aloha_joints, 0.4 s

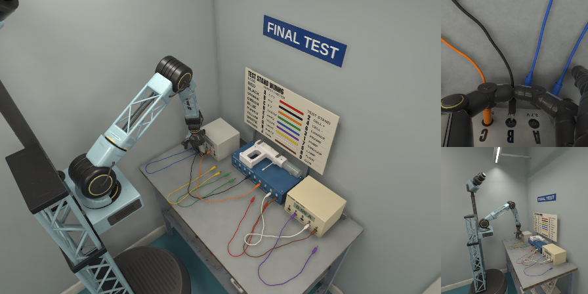R joints -3 57 20 104 -42 25 -35, 672 200 29, 2 0 -100, 4 100 0, 0, tips 0 -13 158, 30 95 176, 0 7 160, -30 95 176. Torso joints 630. Camera -34 -911 1326, 45 56 -69, 76 -65 -4
[-0.049, 0.999, 0.345, 1.817, -0.740, 0.441, -0.605, 0.00, 0.000, -0.013, 0.158, 0.030, 0.095, 0.176, 0.000, 0.007, 0.160, -0.030, 0.095, 0.176, 0.630]

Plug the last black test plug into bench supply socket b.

[-0.042, 1.014, 0.350, 1.791, -0.738, 0.451, -0.618, 0.00, 0.000, -0.007, 0.155, 0.030, 0.095, 0.176, 0.000, -0.003, 0.155, -0.030, 0.095, 0.176, 0.630]
